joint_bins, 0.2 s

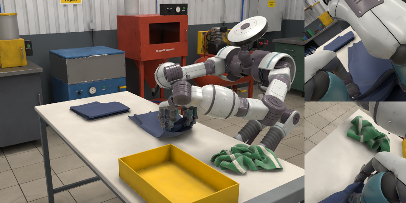R joints 121 11 -70 79 91 -80 -24, 770 185 78, -1 -14 -99, -1 99 -14, 0, tips 26 59 151, 29 88 153, 6 68 158. L joints 113 36 -57 67 110 -86 -61, 886 180 76, -1 -15 -99, -1 99 -15, 0, tips 21 -40 154, 29 -60 154, 6 -58 153. Torso joints 239. Base. Camera 1753 1448 658, -50 -81 -29, -85 53 -1

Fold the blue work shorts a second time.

129 133 134 132 132 126 127 0 128 128 128 128 128 128 128 128 128 134 123 127 128 124 124 135 0 128 128 128 128 128 128 128 128 128 128 128 128 128
